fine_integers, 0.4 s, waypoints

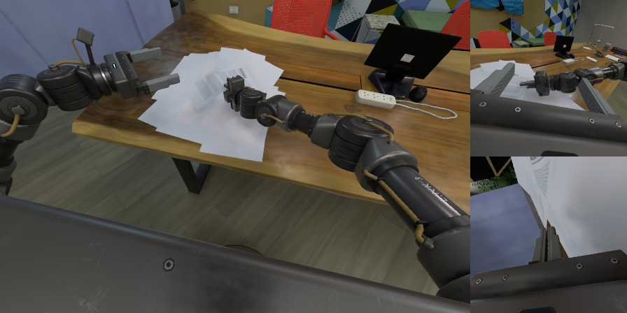R 737 177 60, 75 56 -34, -28 -20 -94, 2. L 520 278 269, 69 -72 -7, -73 -68 -5, 110. Camera 118 15 546, 53 11 -84, 21 -98 0
73686,17730,5977,-17555,8913,-6148,160,52031,27754,26910,18060,-8285,17187,11000

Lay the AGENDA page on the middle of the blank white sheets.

73483,17642,3814,-18455,9406,-5735,6,52036,27772,26901,18057,-8287,17188,11000
